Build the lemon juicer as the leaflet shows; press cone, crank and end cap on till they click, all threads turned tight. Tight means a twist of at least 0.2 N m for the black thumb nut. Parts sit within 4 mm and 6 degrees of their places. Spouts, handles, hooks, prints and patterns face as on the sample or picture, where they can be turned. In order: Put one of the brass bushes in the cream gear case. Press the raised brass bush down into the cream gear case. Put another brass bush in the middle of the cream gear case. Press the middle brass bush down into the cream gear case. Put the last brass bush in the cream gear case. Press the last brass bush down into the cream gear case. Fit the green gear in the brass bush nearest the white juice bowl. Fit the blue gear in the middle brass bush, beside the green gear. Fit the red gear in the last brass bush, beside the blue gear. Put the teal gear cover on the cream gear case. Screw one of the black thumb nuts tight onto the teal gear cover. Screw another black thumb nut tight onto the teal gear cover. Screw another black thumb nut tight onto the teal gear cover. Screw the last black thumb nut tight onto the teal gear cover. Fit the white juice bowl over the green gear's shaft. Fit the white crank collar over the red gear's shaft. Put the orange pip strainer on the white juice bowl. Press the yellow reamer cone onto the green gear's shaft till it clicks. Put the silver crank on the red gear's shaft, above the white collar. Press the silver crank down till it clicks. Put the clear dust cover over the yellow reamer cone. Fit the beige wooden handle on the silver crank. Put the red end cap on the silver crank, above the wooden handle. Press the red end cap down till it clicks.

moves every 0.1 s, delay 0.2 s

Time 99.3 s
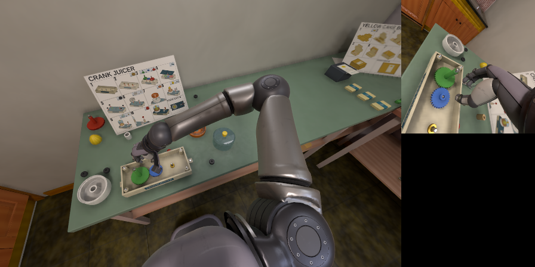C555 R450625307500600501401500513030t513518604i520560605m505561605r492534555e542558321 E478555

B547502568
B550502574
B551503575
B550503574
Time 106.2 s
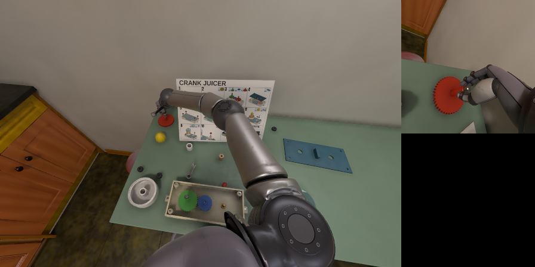C555 R451643383500600500439500579011t513525604i520548605m505550605r492534554e522577320 E478555

Rt501511497m499495498r500500498
Ri499495499m499494498r500500498
Rr500500498
hold
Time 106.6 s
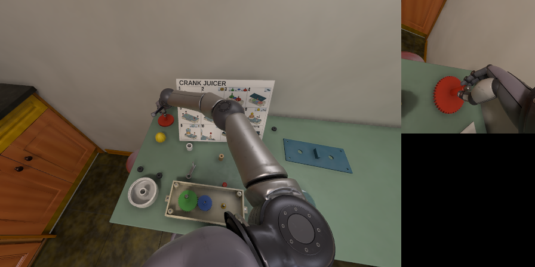C555 R451643383500600500439500579011t513526604i520548605m505551605r492534551e522577320 E478555

R500496499r500500498
R500484499
R500468499
R500450499t500510497i499496498r500501499
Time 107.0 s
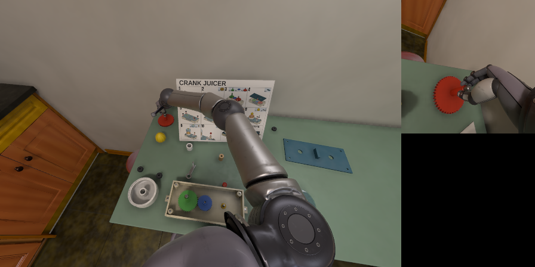C555 R451643383500600500439500579010t513526604i520548605m505550605r492534549e522576320 E478555

R500440498
R499434498t500512497i499495498m500493497e508469499
R499433498t500513496r500501499e506472498
R499433499t500514496i499494498m500492497e503473496
